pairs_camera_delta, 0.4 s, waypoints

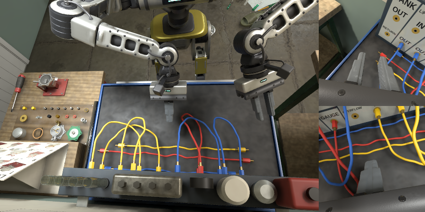R 34 39 667, 6 90 44, -99 0 13, 0. L 299 21 569, 36 87 33, -92 39 -4, 25. Base. Camera 748, -12 -37 -92

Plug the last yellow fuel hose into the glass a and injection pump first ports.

R: position x=+5 y=+43 z=+15 | L: position x=+0 y=+0 z=+0 rotation rx=+0.1 ry=+0.0 rz=+0.0 | base forward=+0 left=+0 turn_left=+0.0
